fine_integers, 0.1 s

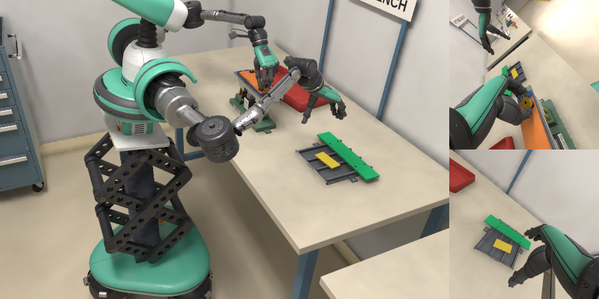R 494 -401 1070, 1 0 -100, 100 0 1, 96, tips 15 -12 123, 21 106 124, 4 106 125, -13 107 122, -28 104 102. L 455 -79 1043, 0 2 -100, -6 100 2, 20, tips 14 -29 124, 24 -64 125, 6 -63 125, -10 -40 60, -21 -40 54. Base. Camera -255 -1315 1750, 34 74 -58, 92 -40 2
49420,-40102,107003,22161,22189,98,9600,1495,-1203,12307,2111,10565,12424,395,10634,12532,-1255,10669,12163,-2816,10436,10223,45500,-7875,104343,-979,31399,250,1982,1412,-2867,12396,2393,-6391,12496,558,-6306,12470,-1000,-4003,5981,-2120,-3997,5431,0,0,0

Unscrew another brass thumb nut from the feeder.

49427,-40141,106952,22162,22188,94,9600,1492,-1201,12307,2112,10562,12425,393,10631,12533,-1256,10666,12164,-2816,10434,10224,45465,-7977,104327,-7948,30399,90,499,1647,-4105,12061,2282,-5788,12333,553,-5846,12269,-1008,-4056,5840,-2096,-4016,5320,-7,-4,-1
